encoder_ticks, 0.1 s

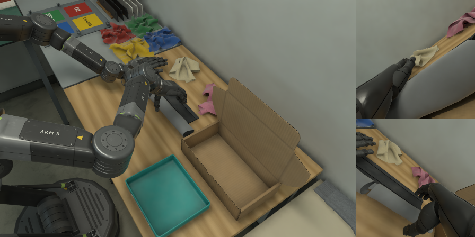R joints 68 34 -80 88 41 -64 60, 577 -142 87, 0 0 -100, 100 3 0, 84, tips 15 -3 124, 21 96 126, 3 97 125, -13 97 122, -28 97 106. L joints 62 21 -103 64 -12 -47 111, 650 121 -16, 49 1 -87, -87 -2 -49, 30, tips 55 -104 74, 27 -143 97, 5 -154 102, -17 -144 98, -40 -123 85. Torso joints 382. Base. Camera 211 -774 841, 36 55 -76, 84 -55 0
2821,2432,1133,3044,2509,1314,2725,84,15,-3,124,21,96,126,3,97,125,-13,97,122,-28,97,106,2757,2284,875,2781,1913,1517,3313,30,55,-104,74,27,-143,97,5,-154,102,-17,-144,98,-40,-123,85,382,0,0,2048

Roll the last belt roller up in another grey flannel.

2821,2432,1133,3043,2510,1314,2725,85,15,-3,124,21,97,126,4,97,125,-13,97,122,-28,97,106,2754,2276,877,2762,1904,1526,3319,30,55,-104,75,27,-143,97,5,-154,102,-17,-145,97,-39,-122,85,382,0,0,2048
